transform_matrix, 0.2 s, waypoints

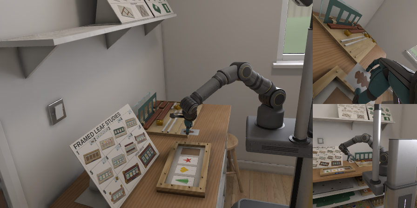R 454 238 99, 5 0 -100, 6 -100 0, 34, tips 13 7 94, 13 71 95, 5 38 55. Base. Camera 199 1364 702, 32 -88 -36, -95 -32 -7
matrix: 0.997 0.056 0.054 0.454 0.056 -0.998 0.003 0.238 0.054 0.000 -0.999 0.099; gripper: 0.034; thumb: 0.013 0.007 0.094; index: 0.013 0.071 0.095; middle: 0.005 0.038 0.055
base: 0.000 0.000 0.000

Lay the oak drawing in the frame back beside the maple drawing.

matrix: 0.997 0.057 0.061 0.445 0.057 -0.998 0.009 0.286 0.061 -0.006 -0.998 0.063; gripper: 0.019; thumb: 0.014 0.011 0.094; index: 0.013 0.067 0.094
